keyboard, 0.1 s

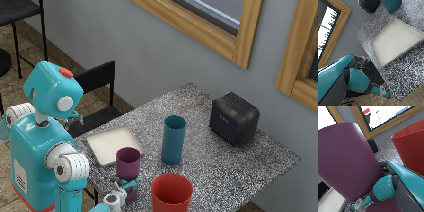R -20 1316 1236, -21 14 97, 98 0 21, 63, tips 9 -14 78, 13 76 78, 2 75 79, -9 75 78, -19 71 66. L -251 1297 1470, 0 100 0, -75 0 -67, 63, tips 10 8 81, 14 -69 82, 3 -70 83, -8 -70 80, -19 -69 68. Camera 1429, 5 62 78, 100 -7 0

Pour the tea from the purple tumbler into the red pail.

R> r2
